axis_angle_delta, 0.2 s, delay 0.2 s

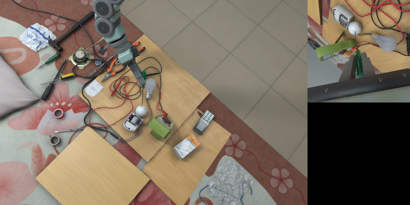R 317 17 161, -7 73 -68, -48 -63 -61, 17. Base. Camera 601 297 1013, -29 -19 -94, -77 62 11

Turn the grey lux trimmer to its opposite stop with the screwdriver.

position: 0.2 -0.1 -0.1; rotation: -0.69 -0.69 -0.20 0.1; gripper: 0.1
